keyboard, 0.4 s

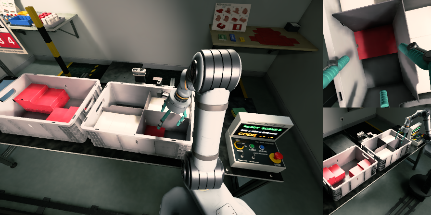R 25 633 463, -29 96 5, -33 -15 93, 115. Base. Head 10 49. Camera 870, 0 75 66, 100 0 0

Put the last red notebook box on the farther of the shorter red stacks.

> d16 f90 s2 k1 l9 x41
